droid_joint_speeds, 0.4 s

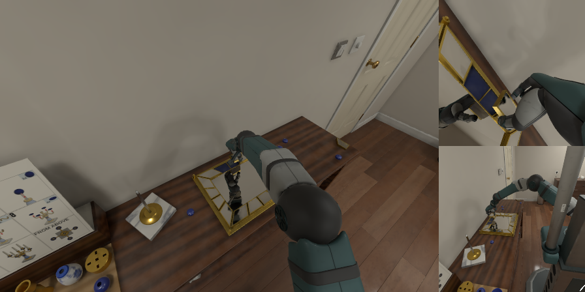R joints -66 53 67 23 -29, 356 670 870, 30 -6 -95, 1 100 -6, 27, tips 15 17 124, 15 73 125, 7 45 62. Torso joints 561. Base. Head 57 46. Camera -17 241 1514, 38 59 -72, 84 -54 0

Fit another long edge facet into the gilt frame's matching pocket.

[-0.02, 0.04, -0.04, -0.01, -0.01, 0.88, 0.000, 0.000, 0.000, 0.000, 0.000, 0.000, 0.000, 0.000, 0.000, 0.000, 0.000, 0.000, 0.000, 0.00, 0.00]
